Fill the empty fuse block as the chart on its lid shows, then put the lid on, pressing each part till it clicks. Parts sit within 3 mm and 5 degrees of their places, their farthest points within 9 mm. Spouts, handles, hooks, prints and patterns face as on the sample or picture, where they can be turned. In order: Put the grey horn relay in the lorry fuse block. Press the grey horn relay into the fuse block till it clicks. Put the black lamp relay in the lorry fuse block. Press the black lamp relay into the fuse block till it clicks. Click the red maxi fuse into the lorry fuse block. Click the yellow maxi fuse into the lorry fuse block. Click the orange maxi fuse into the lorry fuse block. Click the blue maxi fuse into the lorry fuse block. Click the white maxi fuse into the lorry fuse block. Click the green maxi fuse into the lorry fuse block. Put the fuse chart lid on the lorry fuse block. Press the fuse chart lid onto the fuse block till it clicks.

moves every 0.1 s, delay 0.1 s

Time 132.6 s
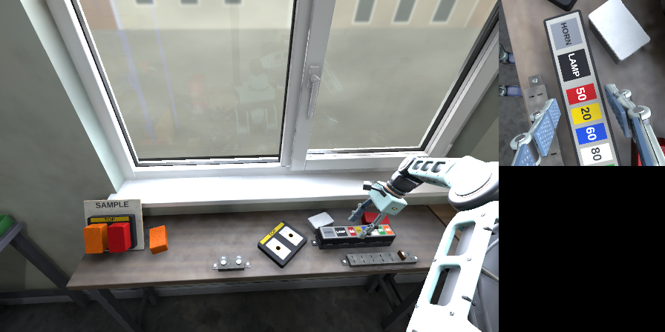C538 R604669378466594497494501600044e598560309

R500500500500500500460
R500500500500500500463
hold
hold
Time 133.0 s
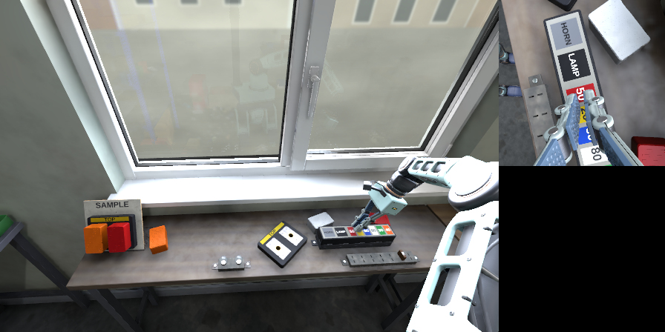C538 R604669378466594497494501600000e598560309

hold
R500503500
R500506500
R500508500
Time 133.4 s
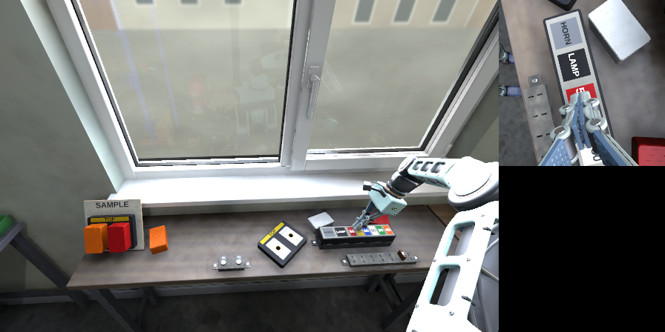C538 R603671378466594497494501600000e598561309

R501508500
R501509500
R500509500
R500511500
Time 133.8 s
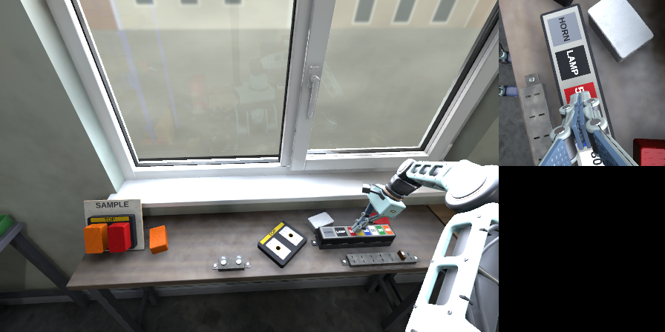C537 R604673379466594498494500600000e598563311

R500514500
R500517500
R500520500
R500524500
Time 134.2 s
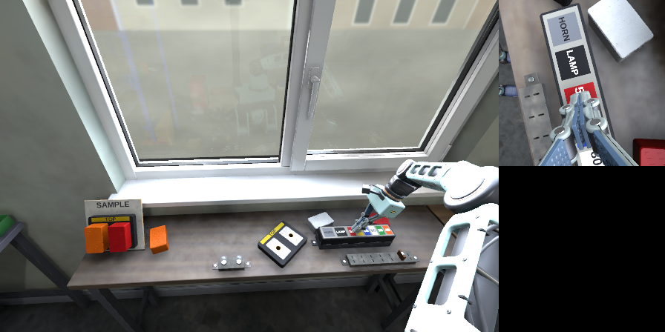C537 R604673379466594498494500600000e599563312

R500526501
hold
R500525501
R500520500
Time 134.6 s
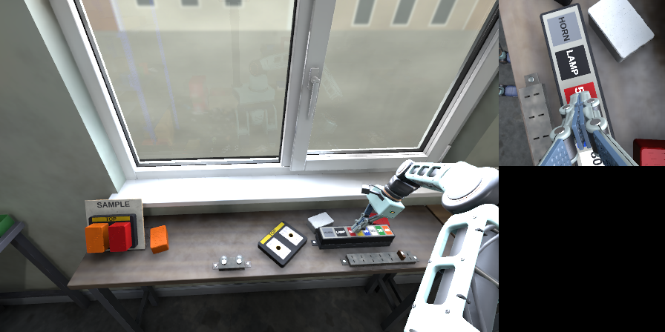C537 R604673380466594498494500600000e599564312

R500513500
R500507500
R500503500
R500502500
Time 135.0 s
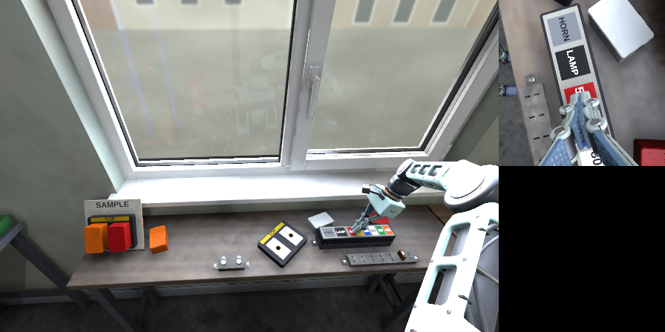C538 R604672378466594497494501600000e598562310

hold
R500502500
hold
R500501500500500500540
R500496500500500500540
